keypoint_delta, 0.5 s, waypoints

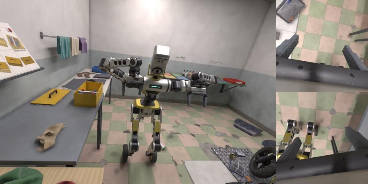R -1 308 777, 0 100 0, -90 0 -43, 108. L 464 341 798, 4 86 -50, -100 0 -9, 108. Base. Camera 1400, 5 35 94, 99 -13 0

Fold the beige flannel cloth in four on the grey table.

R500500500500501501500501501 L499500499 B543496413
